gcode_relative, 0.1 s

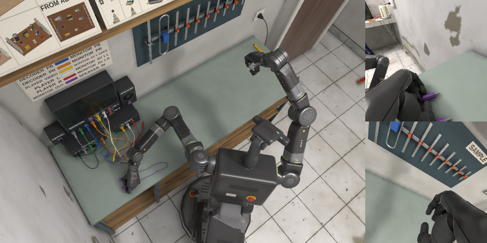R 501 58 529, 0 0 -100, 87 50 0, 8, tips 18 31 106, 18 64 108, 7 43 74, -10 40 66, -22 39 60. L -48 609 -1, -26 43 -87, 86 51 0, 8, tips 18 -30 106, 18 -63 107, 6 -44 74, -10 -40 66, -21 -39 60. Base. Camera -378 325 1604, 45 1 -89, 15 -99 6

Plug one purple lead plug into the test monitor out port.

T1 G91 G1 X0.0 Y0.0 Z0.0 A0.0 B0.0 C0.0 S8.4
T2 G91 G1 X-0.1 Y0.0 Z-0.9
